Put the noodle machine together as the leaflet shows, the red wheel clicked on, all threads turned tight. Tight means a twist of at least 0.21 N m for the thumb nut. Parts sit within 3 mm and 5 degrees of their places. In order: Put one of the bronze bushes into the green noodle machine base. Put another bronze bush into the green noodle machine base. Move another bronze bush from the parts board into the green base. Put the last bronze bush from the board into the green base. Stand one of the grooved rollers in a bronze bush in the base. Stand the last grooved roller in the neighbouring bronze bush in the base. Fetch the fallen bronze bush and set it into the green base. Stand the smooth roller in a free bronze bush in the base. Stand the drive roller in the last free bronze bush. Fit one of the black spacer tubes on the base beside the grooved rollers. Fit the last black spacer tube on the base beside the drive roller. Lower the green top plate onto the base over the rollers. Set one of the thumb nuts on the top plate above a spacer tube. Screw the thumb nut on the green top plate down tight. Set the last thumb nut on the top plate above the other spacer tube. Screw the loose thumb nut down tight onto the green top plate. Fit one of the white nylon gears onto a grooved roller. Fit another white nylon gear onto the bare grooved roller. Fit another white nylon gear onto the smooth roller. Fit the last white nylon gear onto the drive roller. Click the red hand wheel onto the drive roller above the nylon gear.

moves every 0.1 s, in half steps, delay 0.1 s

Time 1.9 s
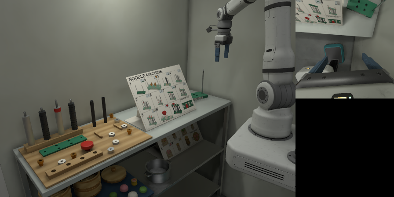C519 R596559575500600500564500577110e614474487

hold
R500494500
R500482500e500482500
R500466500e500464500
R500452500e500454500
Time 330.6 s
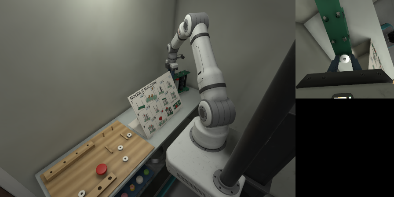C537 R541655514500600500538500407037e553543438

R501498498502456501500
R500500500500418500500
R500500500500396500500
R500500500500392500500
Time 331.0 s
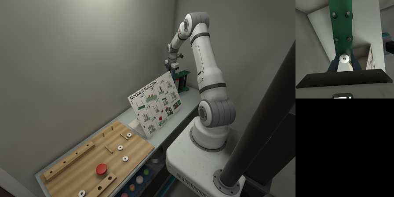C537 R541655514499600500571501429037e553543438

R501500498500392500500
R500500500500392500500
R500500500500392500500
R500500500500400500463
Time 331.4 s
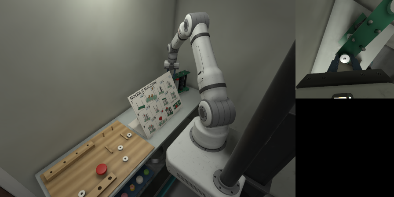C537 R541655514499600500600501500037e553543438

R501500498500436500500
R500500500500474500500
hold
hold
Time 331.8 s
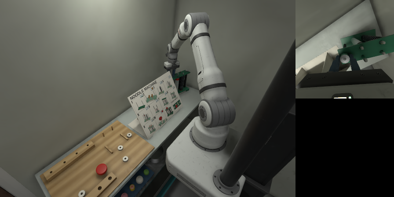C537 R541655514499600500592501538029e553543438

hold
R498498499500508500500
R498498499500544500500
R498498499500584500500
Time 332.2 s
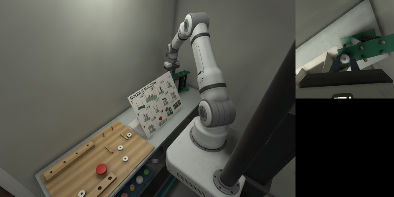C537 R541655514499600500596501527028e554543438

R498498499500606500500
R498498499500608500500
R498498499500608500500
R500498500500608500500
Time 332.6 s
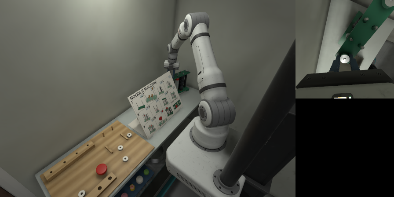C537 R541655514499600500588501452028e553543438

R500498500500608500500
R500498500500602500510
R500498500500566500508
hold
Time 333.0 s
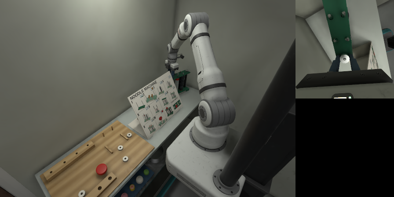C537 R541655514499600500539501408036e553543438

hold
R500500500500492500500
R501500498500456500500
R501500498500416500500
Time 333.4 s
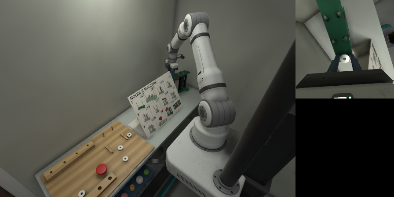C537 R541655514499600500556501417036e553543438

R500500500500396500500
R500500500500392500500
R500500500500392500500
R501500498500392500500
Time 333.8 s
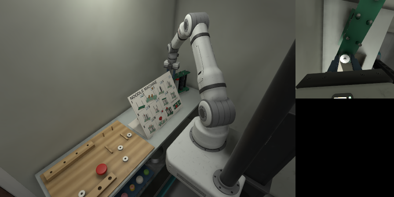C537 R541655514499600500596501472036e553543438

R501500498500392500500
R500500500500400500463
R500500500500436500500
hold
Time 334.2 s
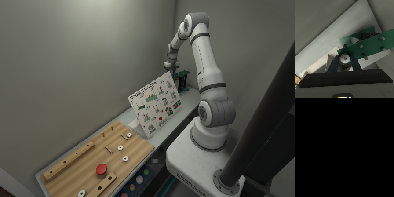C537 R541655514499600500593501536032e553543438

R500500500500496500500
hold
hold
R498498499500508500500
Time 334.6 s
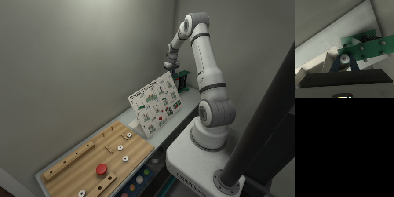C537 R541655514499600500592501538028e554543438

R498498499500544500500
R498500499500584500500
R498500499500604500500
R498500499500608500500
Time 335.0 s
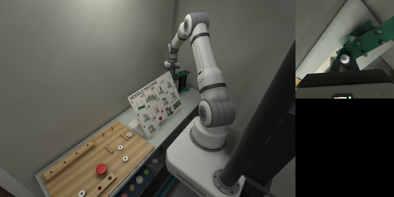C537 R541655514499600500599501489028e553543438

R498500499500608500500
R498500499498608499500
R498500499498608499500
R500500500500602500510
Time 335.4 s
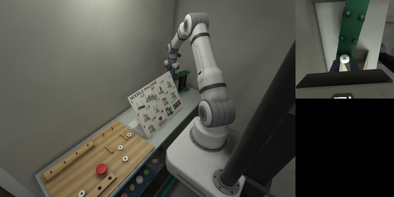C537 R541655514499600500555500417027e553543438

R500500500500566500510
hold
hold
R500498500500492500500
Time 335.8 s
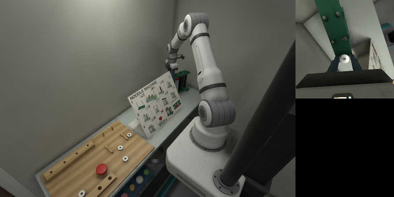C537 R541656514499600500538500407037e553543438

R500498500500456500500
R500498500502418501500
R501500498502396501500
R501500498500392500500
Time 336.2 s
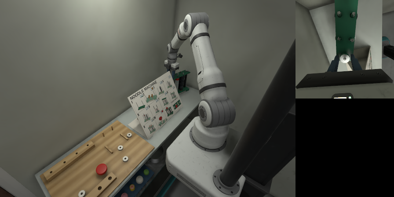C537 R541655514499600500578501437037e553543438

R500500500500392500500
R500500500500392500500
R502500501500392500500
R503500499500400500463
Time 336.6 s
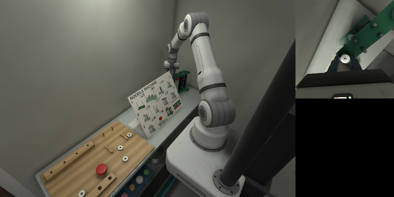C537 R541655514499600500599501510037e553543438

R500500500500436500500
hold
R498498499500496500500
R498498499500506500500
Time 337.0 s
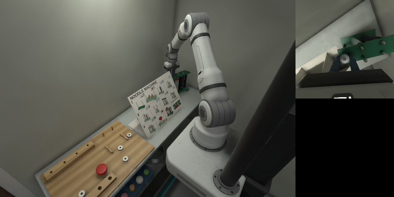C537 R541656514499600500592501538027e553543438

R498498499500544500500
R498498499500584500500
R498500499500606500500
R498500499500608500500
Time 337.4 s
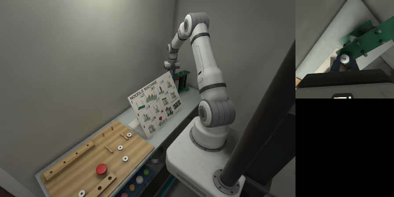C537 R541656514499600500598501479027e553543438

R498500499500608500500
R498500499500608500500
R498500499500608500500
R500500500500600500510
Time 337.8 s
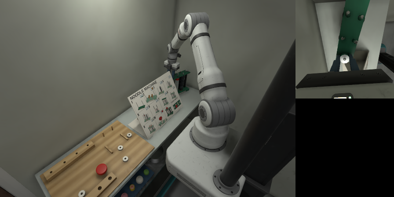C537 R541656514499600500563501422027e553543438

R501500498500564500500
R501500498500526500500
R500498500
hold
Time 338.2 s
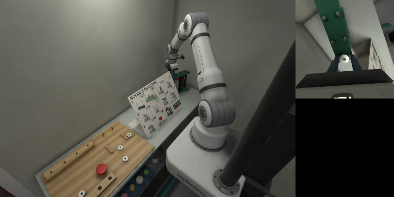C537 R541656514499600500538501407037e553543438

hold
hold
R500500500500456500500
R501500498500412500500
R501500498500394500500
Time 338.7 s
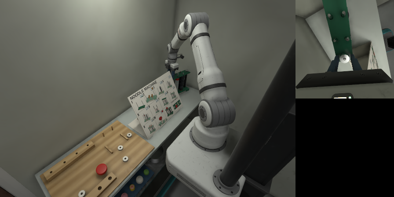C537 R541656514499600500564501423037e553543438

R500500500500392500500
R500500500500392500500
R500500500500392500500
R500498500500392500500
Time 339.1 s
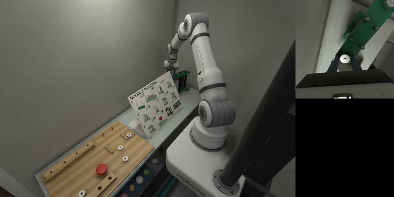C537 R541656514499600500600501490037e553543438

R500498500500400500463
R500500500500436500500
R500500500500474500500
R498500499
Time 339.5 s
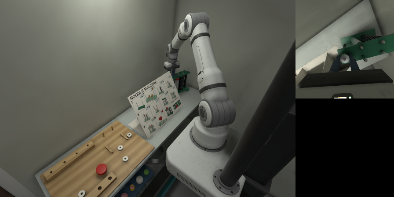C537 R541655514499600500592501538027e553543438

R498500499500508500500
R498500499500546500500
R498500499500584500500
R498500499500604500500
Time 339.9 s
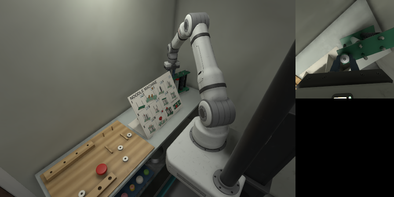C537 R541655514499600500600501499027e554543438

R498500499500608500500
R498500499500608500500
R498500499498608499500
R498500499498608499500
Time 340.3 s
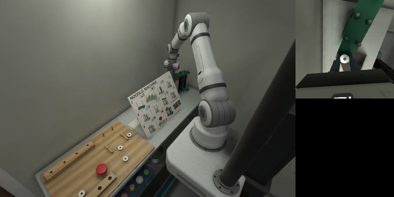C537 R541655514499600500577501436027e553543438

R498500499498600499510
R499500497498564499500
R499500497500526500500
hold
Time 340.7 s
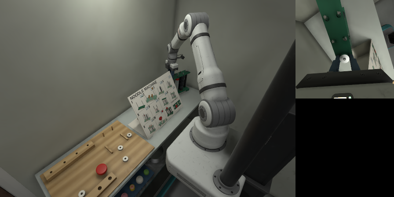C537 R541656514499600500538501407037e553543438

R502500501500492500500
R502500501498456499500
R500500500498416499500
R500500500500396500500
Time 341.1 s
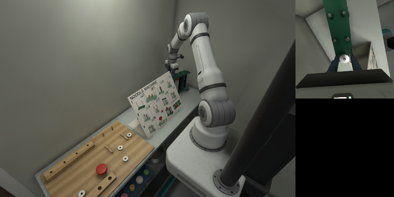C537 R541656514500600500564500423037e553543438

R501500498500392500500
R503498499500392500500
R500498500500392500500
R500500500500392500500
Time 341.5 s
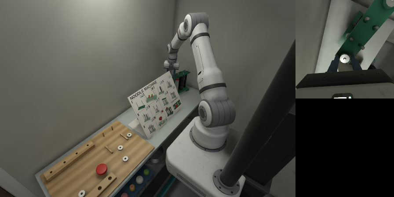C537 R541656514499600500600501491037e553543438

R500500500500400500463
R500500500500436500500
hold
R498500499500496500500
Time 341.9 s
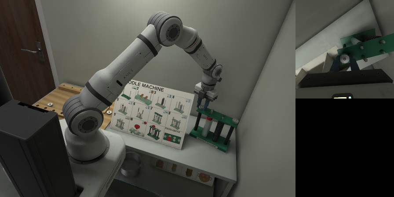C535 R582658463500600500570501429027e517545422

R498500501500506500500
R498500501500544500500
R498500501500584500500
R498500501500604500500
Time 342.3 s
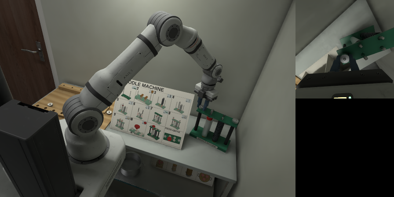C535 R582658463500600501538501407027e517545422

R498500501500608500500
R498500501500608500500
R498500501500608500500
R500500500500608500500
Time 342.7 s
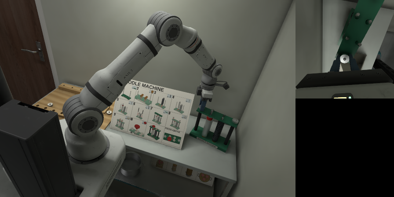C535 R582658463500600501470500404027e517545423

R500500500500602500510
R499500498500566500500
R499500498
hold
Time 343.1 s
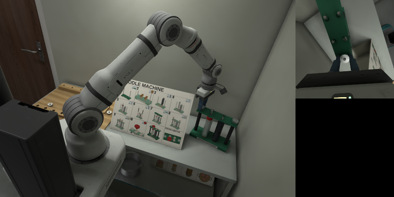C535 R582658463500600500429500430036e517545423

R500498500500492500500
R500500500500456500500
R500500500500416500500
R500500500500396500500
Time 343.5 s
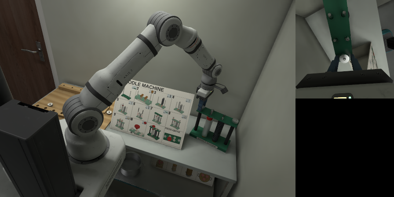C535 R582658463500600500454500411037e517545423

R500498500500394500500
R500500500500392500500
R500500500500392500500
R500500500500392500500
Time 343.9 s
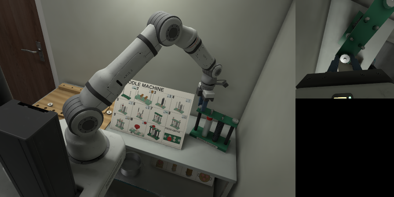C535 R582658463500600501529501404037e517545423

R500498500500400500463
R499498498500436500500
R499500498500474500500
hold
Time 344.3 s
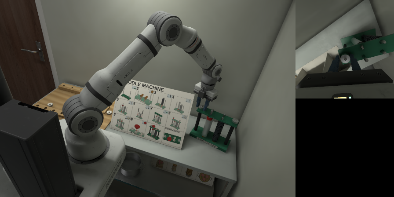C535 R583658463500600501571501429027e517545422

hold
hold
R497500503500508500500
R497500503500544500500
R497500503500584500500
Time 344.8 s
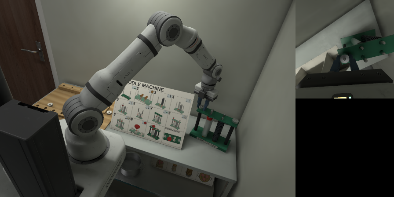C535 R582658463500600501562500422027e517545422

R497500503500606500500
R498500501500610500500
R498500501500610500500
R498500501501610502500
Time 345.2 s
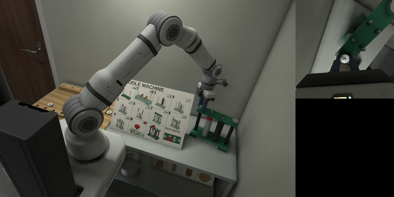C535 R582658463500600500500500400027e517545423

R498500501501610502500
R498500501500602500510
R499500498500564500500
R499500498501524502500
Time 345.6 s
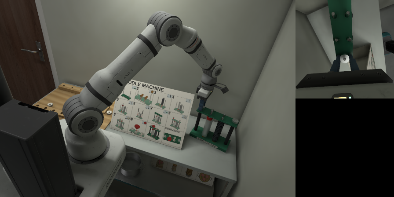C535 R582658463500600500431500428033e517545423

R500500500
R500500500500494500500
R500500500500456500500
R500500500500416500500
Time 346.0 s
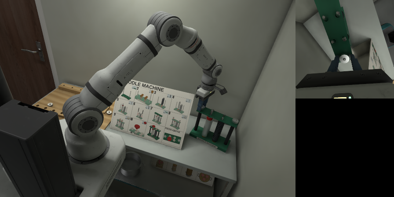C535 R582658463500600500433500426037e517545423

R500500500500396500500
R500500500500392500500
R500498500502392499500
R499498498502392499500
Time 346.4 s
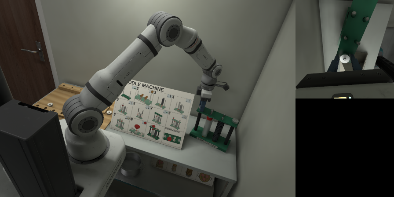C535 R582658463500600500501500400037e517545423

R499500498500392500500
R500500500500400500463
R500500500500436500500
hold
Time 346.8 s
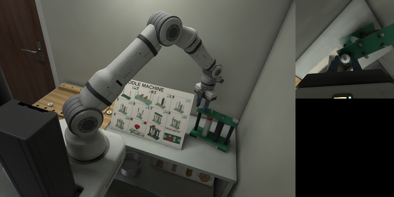C535 R582658463500600501567501426036e517545422

R500500500500496500500
hold
R498500504500500500500
hold
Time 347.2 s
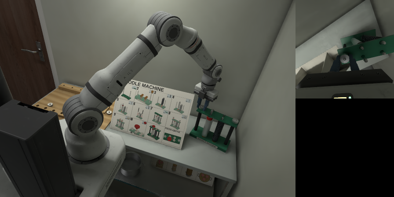C535 R582658463500600501571501429027e517545422

hold
R498500504500544500500
R498500504500588500500
R498500504500608500500
R498500501500610500500
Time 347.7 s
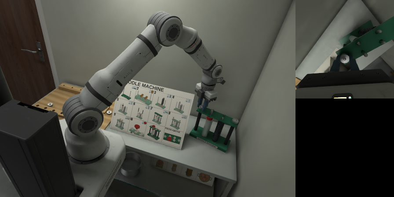C535 R582658463500600501529501404027e517545422

R498500501498610501500
R498500501498610501500
R500500500500608500500
R500500500500602500510
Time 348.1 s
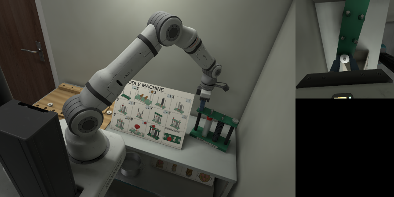C535 R582658463500600501444501417027e517545423

R499500498501566502500
hold
R500498500500504500500
R500498500500492500500
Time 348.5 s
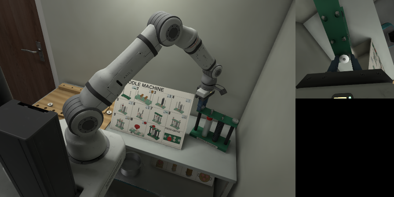C535 R582658463500600501429501430037e517545422

R500500500500456500500
R500500500500416500500
R500500500499396498500
R500500500499392498500
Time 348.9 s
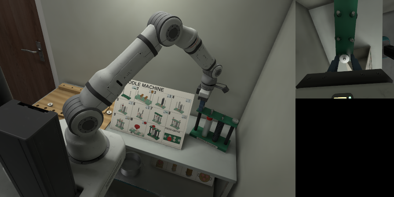C535 R582658463500600501471501404037e517545423

R499500498500392500500
R500500500500392500500
R500500500500392500500
R500498500500400500463
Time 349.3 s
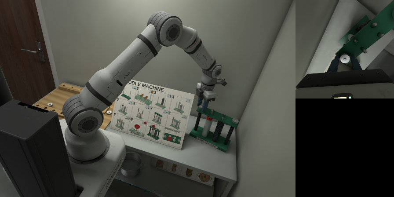C535 R582658463500600501548501412037e517545423

R499498498500436500500
hold
R500500500500496500500
hold
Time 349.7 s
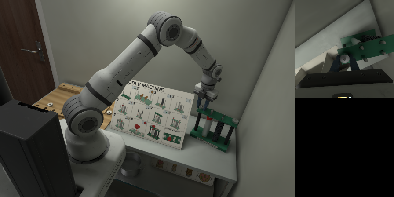C535 R582658463500600501571500429028e517545422

hold
R498500504500508500500
R498500504500544500500
R498500504500584500500
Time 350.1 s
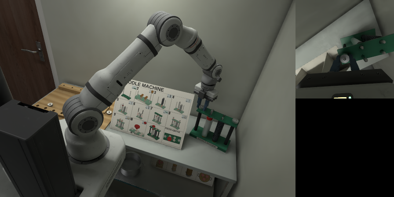C535 R582658463500600501562501421028e517545422

R498500504500604500500
R500500503500610500500
R498500501500610500500
R498500501500610500500
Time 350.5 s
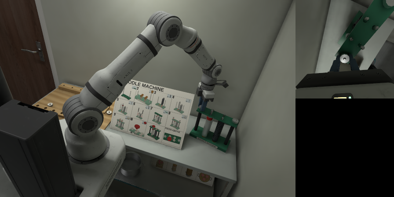C535 R582658463500600501490501401028e517545423

R500500500501608502500
R500500500501602502510
R499500498500566500509
hold
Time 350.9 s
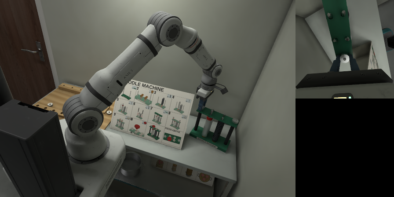C535 R582658463500600501430500428036e517545423

hold
R500500500500492500500
R500500500500456500500
R500500500500418500500
